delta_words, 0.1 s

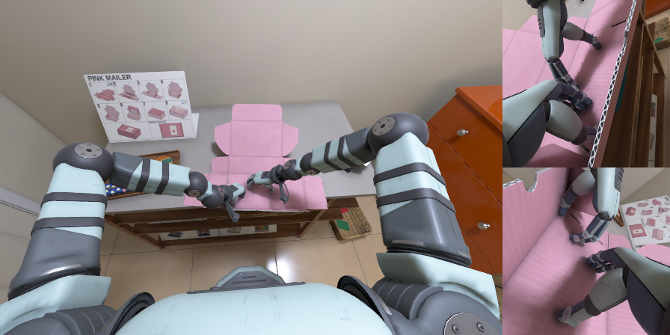R 37 682 353, -3 100 1, -95 -3 32, 81, tips 13 -8 103, 18 89 104, 4 89 106, -11 90 102. L -53 679 301, -2 100 -4, -57 -4 -82, 38, tips 12 -14 104, 17 -64 106, 4 -66 105, -10 -66 102. Base. Head -4 56. Camera 1495, 0 83 56, 100 0 0

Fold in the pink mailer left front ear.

R down 1 away 1 tipaway 0t501501500i500500500m501500501 L left 2 down 8 near 4 tipnear 1 tipleft 1 open 9t500507500i502494500m500500500r500500500 B500500500
